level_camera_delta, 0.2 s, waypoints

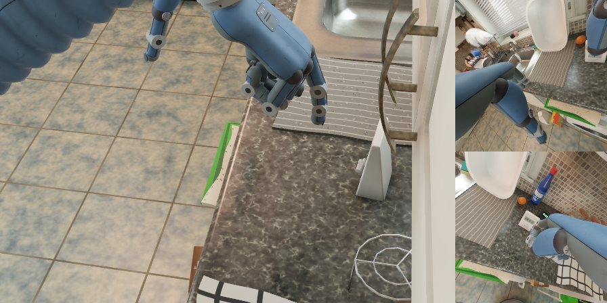R 32 707 924, -20 98 9, 92 22 -33, 0, tips 56 124 151, 50 176 193, 9 65 104, -18 60 95. L -87 696 1131, -1 100 0, -83 -1 -55, 154, tips 26 17 196, 37 -167 198, 7 -168 200, -22 -169 194. Camera 1792, -2 66 75, 100 3 0

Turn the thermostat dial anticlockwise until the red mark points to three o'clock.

R471482492499499502500t501500501i501500500m500499501r500500500 L501500500500500500500
